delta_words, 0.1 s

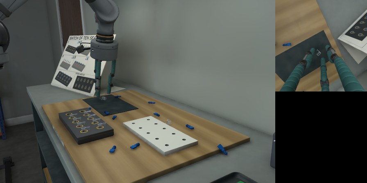R -154 225 921, -17 97 18, -68 -25 69, 44. Base. Camera 278, -1 25 97, 100 4 0

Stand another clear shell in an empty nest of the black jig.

R left 6 up 2 away 5 tipnear 8 tipright 8
